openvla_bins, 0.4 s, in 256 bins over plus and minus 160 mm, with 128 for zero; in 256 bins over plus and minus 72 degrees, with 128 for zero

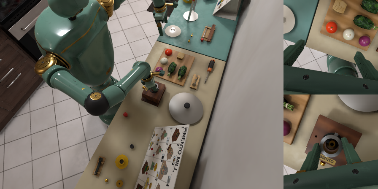R 77 -54 943, 38 35 86, 21 87 -44, 46. L 139 -426 982, 27 47 84, -29 87 -40, 110. Base. Camera 940, -5 -43 -90

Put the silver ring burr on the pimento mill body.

128 131 132 128 129 127 84 128 128 128 128 128 128 255 128 128 128
